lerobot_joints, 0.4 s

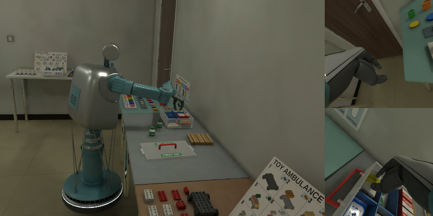R joints 89 32 -80 87 42 -83 78, 656 -198 849, 0 1 -100, 92 -39 0, 12, tips 15 28 124, 15 65 125, 6 43 74. L joints 62 75 -34 60 79 -62 -10, 544 656 892, 1 0 -100, -98 -21 -1, 12, tips 15 -28 124, 15 -66 126, 6 -43 74. Torso joints 202. Base. Camera -659 -1732 1482, 57 76 -30, 81 -58 7
{"right_j1.pos": 89.3, "right_j2.pos": 32.2, "right_j3.pos": -79.7, "right_j4.pos": 86.6, "right_j5.pos": 42.2, "right_j6.pos": -83.2, "right_j7.pos": 78.0, "right_grip.pos": 12, "right_thumb_x.pos": 15.1, "right_thumb_y.pos": 27.7, "right_thumb_z.pos": 124.5, "right_index_x.pos": 15.2, "right_index_y.pos": 65.4, "right_index_z.pos": 124.9, "right_middle_x.pos": 6.1, "right_middle_y.pos": 43.4, "right_middle_z.pos": 74.0, "left_j1.pos": 61.6, "left_j2.pos": 74.5, "left_j3.pos": -33.7, "left_j4.pos": 60.4, "left_j5.pos": 79.3, "left_j6.pos": -61.7, "left_j7.pos": -9.7, "left_grip.pos": 13, "left_thumb_x.pos": 15.0, "left_thumb_y.pos": -27.6, "left_thumb_z.pos": 124.4, "left_index_x.pos": 15.0, "left_index_y.pos": -66.3, "left_index_z.pos": 125.8, "left_middle_x.pos": 6.2, "left_middle_y.pos": -43.2, "left_middle_z.pos": 74.1, "t1.pos": 201.7, "forward.pos": 0.0, "left.pos": 0.0, "turn_left.pos": 0.0}

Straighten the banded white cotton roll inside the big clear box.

{"right_j1.pos": 91.9, "right_j2.pos": 32.4, "right_j3.pos": -77.8, "right_j4.pos": 87.5, "right_j5.pos": 44.4, "right_j6.pos": -86.4, "right_j7.pos": 76.2, "right_grip.pos": 12, "right_thumb_x.pos": 15.3, "right_thumb_y.pos": 27.8, "right_thumb_z.pos": 124.5, "right_index_x.pos": 15.0, "right_index_y.pos": 65.4, "right_index_z.pos": 124.9, "right_middle_x.pos": 5.9, "right_middle_y.pos": 43.5, "right_middle_z.pos": 74.5, "left_j1.pos": 61.6, "left_j2.pos": 74.5, "left_j3.pos": -33.7, "left_j4.pos": 60.4, "left_j5.pos": 79.3, "left_j6.pos": -61.7, "left_j7.pos": -9.7, "left_grip.pos": 13, "left_thumb_x.pos": 14.8, "left_thumb_y.pos": -27.5, "left_thumb_z.pos": 124.5, "left_index_x.pos": 14.8, "left_index_y.pos": -66.0, "left_index_z.pos": 125.7, "left_middle_x.pos": 6.1, "left_middle_y.pos": -43.2, "left_middle_z.pos": 74.2, "t1.pos": 201.7, "forward.pos": 0.0, "left.pos": 0.0, "turn_left.pos": 0.0}
